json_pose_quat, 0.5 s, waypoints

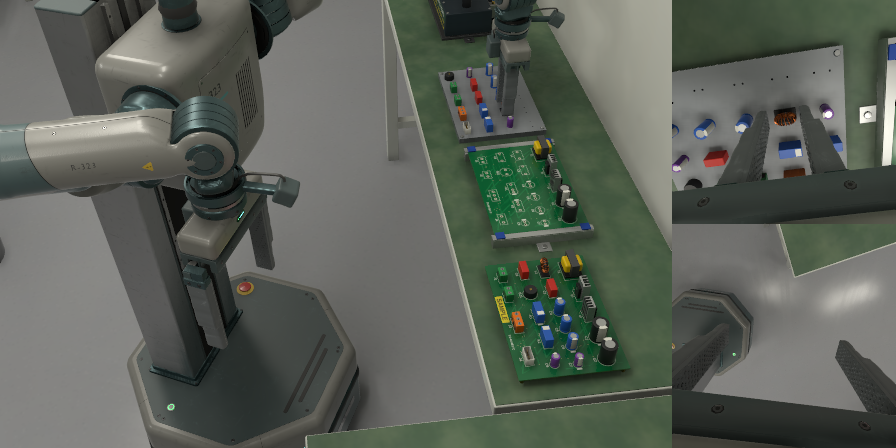R 386 -462 267, 0 0 -100, 0 -100 0, 128. L 548 372 36, 0 0 -100, 45 -90 0, 37. Base. Camera 805 -1031 1039, -32 65 -69, 93 37 -7
{"right": {"position": [0.386, -0.462, 0.267], "rotation": [0.001, -1.000, 0.000, 0.001], "gripper": 0.128}, "left": {"position": [0.548, 0.372, 0.036], "rotation": [0.002, -0.973, -0.229, 0.002], "gripper": 0.037}, "base": [0.000, 0.000, 0.000]}

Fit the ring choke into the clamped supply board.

{"left": {"position": [0.548, 0.371, 0.031], "rotation": [0.002, -0.973, -0.229, -0.002], "gripper": 0.000}}
